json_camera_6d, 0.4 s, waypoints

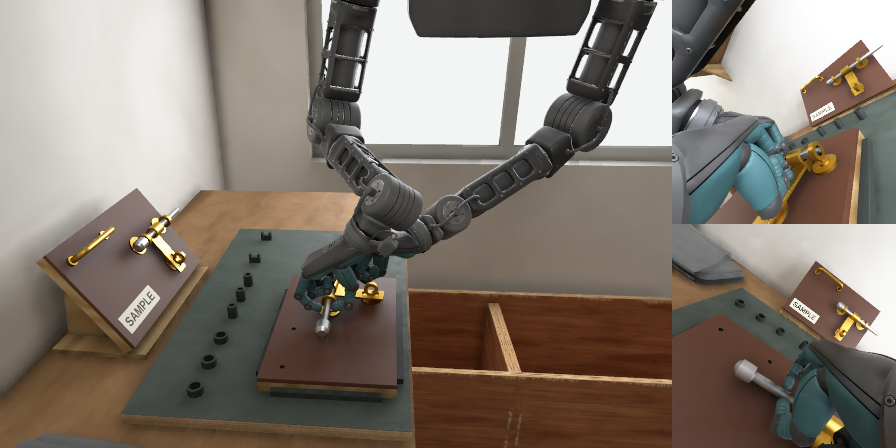R -17 148 885, 2 92 40, -99 -3 12, 7, tips 18 31 106, 18 60 109, 7 45 63, -10 43 56. L 25 113 934, -50 86 7, 72 37 59, 0, tips 21 -44 81, 18 -45 123, 6 -44 74, -10 -40 67. Camera 547, -2 -91 -41
{"right": {"position": [-0.017, 0.148, 0.885], "rotation": [-0.119, 0.399, -0.909, -0.993, -0.033, 0.115], "gripper": 0.007, "thumb": [0.018, 0.031, 0.106], "index": [0.018, 0.060, 0.109], "middle": [0.007, 0.045, 0.063], "ring": [-0.010, 0.043, 0.056]}, "left": {"position": [0.025, 0.113, 0.934], "rotation": [-0.482, -0.345, 0.806, 0.719, 0.370, 0.588], "gripper": 0.000, "thumb": [0.021, -0.044, 0.081], "index": [0.018, -0.045, 0.123], "middle": [0.006, -0.044, 0.074], "ring": [-0.010, -0.040, 0.067]}}

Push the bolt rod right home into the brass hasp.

{"right": {"position": [-0.023, 0.178, 0.822], "rotation": [-0.106, 0.404, -0.909, -0.994, -0.022, 0.106], "gripper": 0.018, "thumb": [0.017, 0.024, 0.106], "index": [0.017, 0.071, 0.108], "middle": [0.006, 0.044, 0.073], "ring": [-0.010, 0.040, 0.065]}, "left": {"position": [0.031, 0.123, 0.939], "rotation": [-0.485, -0.338, 0.807, 0.729, 0.354, 0.586], "gripper": 0.000, "thumb": [0.021, -0.044, 0.081], "index": [0.019, -0.036, 0.119], "middle": [0.006, -0.043, 0.075], "ring": [-0.010, -0.040, 0.067]}}
